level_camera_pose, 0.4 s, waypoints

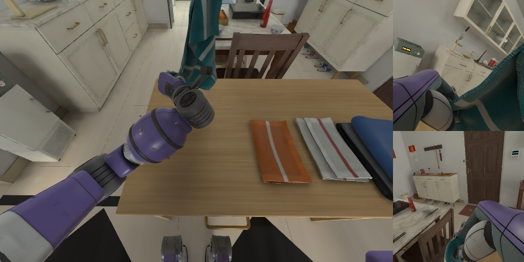R 38 -32 436, -6 76 65, 97 -10 21, 0, tips 9 40 124, 22 49 125, 5 54 126, -13 47 122. L -62 279 427, 18 42 89, 96 14 -26, 0, tips 12 -50 119, 23 -56 125, 5 -60 125, -12 -53 122. Base. Head 0 54. Camera 1213, 0 81 58, 100 0 0
R510492359494576565597490521000t500500500i500500500m500500500r500500500 L484570357518542589596514474000t500500500i500500500m500500500r500500500 B500500500 E500500

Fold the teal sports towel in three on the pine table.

R518498358491580560588479542000t512545473i496474486m500483491 L477568357524553581586528456000t508473483i497524488m500513494r500499500
